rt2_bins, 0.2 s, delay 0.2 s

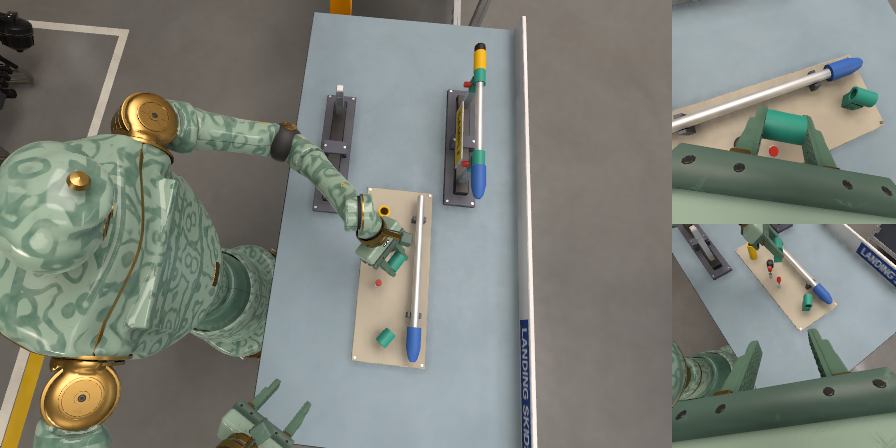R 380 -236 1173, 42 53 -73, 87 -47 16, 57. L 588 56 994, 51 -33 -79, -56 -83 -2, 40. Base. Camera 454 -124 1933, -2 27 -96, 100 8 0

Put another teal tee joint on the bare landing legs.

0 142 136 119 176 141 110 123 117 174 143 129 128 145 187 128 128 128
